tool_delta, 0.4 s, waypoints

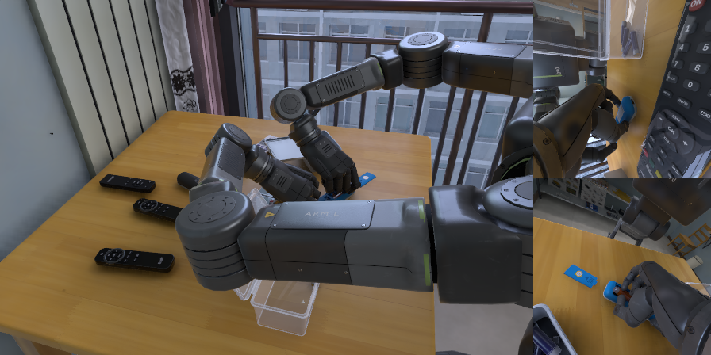R 135 557 728, 14 99 5, 68 -6 -73, 3, tips 17 34 105, 19 59 108, 7 44 67, -10 41 60, -21 41 54. L 63 555 670, 48 76 44, -68 1 73, 13, tips 12 -33 122, 14 -78 123, 7 -45 63, -10 -43 56, -22 -42 51. Base. Camera 573, -3 58 82, 100 5 0

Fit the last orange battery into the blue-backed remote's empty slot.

R502500491500500500505t500495501i500500500m500500500r500500500l501500500 L504498505500501500487t509457474i511557473m500500500r500501500l500500500 B500500500
